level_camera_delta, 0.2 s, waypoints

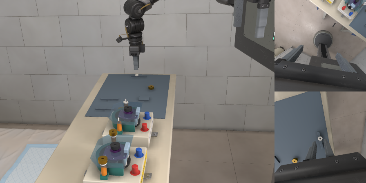R -29 568 1528, 0 100 0, 13 0 99, 25. L 283 220 854, 0 100 0, -18 0 98, 110. Base. Camera 623, -2 42 91, 100 4 0

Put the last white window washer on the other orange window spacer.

R500504500500500500500 L500500500 B500500500
